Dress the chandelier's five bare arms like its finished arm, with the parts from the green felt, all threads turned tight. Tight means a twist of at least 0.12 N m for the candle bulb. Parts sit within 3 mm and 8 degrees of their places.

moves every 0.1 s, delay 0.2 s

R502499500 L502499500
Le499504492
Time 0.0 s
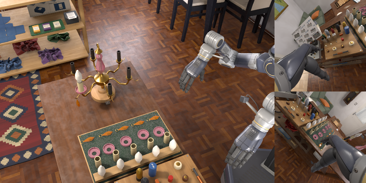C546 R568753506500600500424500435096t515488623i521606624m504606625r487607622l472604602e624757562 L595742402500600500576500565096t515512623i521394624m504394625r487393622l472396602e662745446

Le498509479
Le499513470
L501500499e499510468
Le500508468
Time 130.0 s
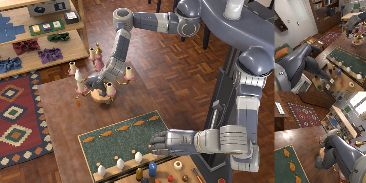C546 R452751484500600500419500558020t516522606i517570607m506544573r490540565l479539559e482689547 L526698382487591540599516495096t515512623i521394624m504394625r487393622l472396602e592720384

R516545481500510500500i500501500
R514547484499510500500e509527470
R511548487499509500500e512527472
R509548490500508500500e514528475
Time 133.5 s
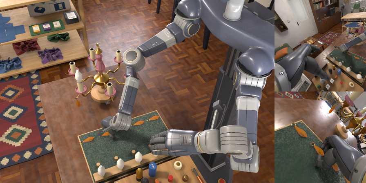C546 R462807469500600500440500580013t517526606i518565607m506543574r490540566l478539559e495723516 L526698382487591540599516495096t515512623i521394624m504394625r487393622l472396602e592720383

Rt500503499i500498499m500501500r500501500l500501500
Rt501505498i501495497m500500497r500500497l500500497
Rm500500497r500500497l501500497
Ri501495498m500500497r500500497l501500497
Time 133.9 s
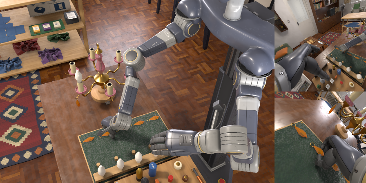C546 R462807469500600500440500580010t517528606i518564608m506544574r490540565l479539559e495723516 L526698382487591540598516495096t515512623i521394624m504394625r487393622l472396602e592720383

Rt500503499i501496499m500500497r500500497
Rm500500497r500501498l500501498
Rm500500497
hold
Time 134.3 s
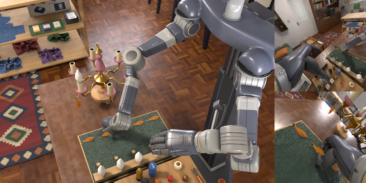C546 R462807469500600500440500580009t518530606i518563607m506544569r490540561l479539555e495723516 L526698382487591540598516495096t515512623i521394624m504394625r487393622l472396602e592720383

hold
R500494501
R500485501
R497473502500499500500t500503499i501495498r500501499
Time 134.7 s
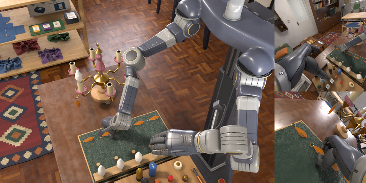C546 R462806469500600500440500580008t518530606i518563607m506544567r490541560l479540554e495723516 L526698382487591540598516495096t515512623i521394624m504394625r487393622l472396602e592720383

R492463504499497501500
R485457506498495501500t500504498i501494497m500501498r499501498l500501499
R479456509498494501500e485474519
R473457510498493501500t500505497i501493497m500501498r500501498l500501498
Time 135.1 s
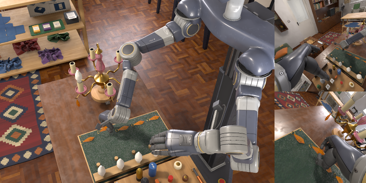C546 R459793470499600499438500578008t518530607i519562608m506544566r490542559l479540554e491718520 L526698382487591540599516495096t515512623i521394624m504394625r487393622l472396602e592720383

R469460511498492501500
R466463512497491501500
R464465512497491502500t500505498m500500499r500501498l500500499e493479520
R462467513497491502500e494479516
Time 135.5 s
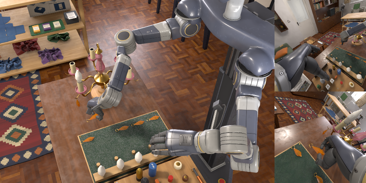C546 R446775474498600496429502571008t518531606i519563608m506545564r490542557l478541552e485707530 L526698382487591540599516495096t515512623i521394624m504394625r487393622l472396602e592720383

R461468514497491501500
R460470514496491501500
R459472515496491502500
R460473517496490502500
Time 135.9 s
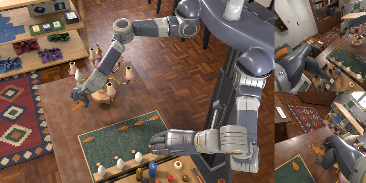C546 R429760479497600491420504560008t518530607i519562608m506545563r490543556l478541551e482698539 L526698382487591540599516495096t515512623i521394624m504394625r487393622l472396602e592720383

R460475521496490501500e499488512
R461478526497491501500
R462481530496490501500
R465487536496490501500
